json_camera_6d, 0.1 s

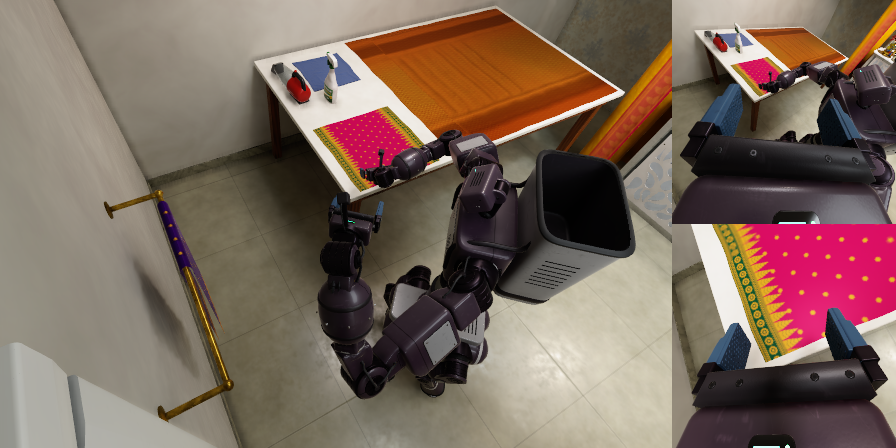R 173 -252 1802, -21 -31 93, 97 -15 17, 94. L 56 -45 930, 27 -68 68, 96 21 -17, 94. Camera 2215, 7 -58 -81
{"right": {"position": [0.173, -0.252, 1.802], "rotation": [-0.090, -0.940, -0.329, 0.974, -0.152, 0.169], "gripper": 0.094}, "left": {"position": [0.056, -0.045, 0.930], "rotation": [0.027, -0.702, -0.712, 0.963, 0.209, -0.169], "gripper": 0.094}}

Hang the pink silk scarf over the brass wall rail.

{"right": {"position": [0.165, -0.248, 1.828], "rotation": [-0.083, -0.939, -0.334, 0.973, -0.148, 0.174], "gripper": 0.070}, "left": {"position": [0.056, -0.045, 0.930], "rotation": [0.027, -0.702, -0.712, 0.963, 0.209, -0.169], "gripper": 0.094}}
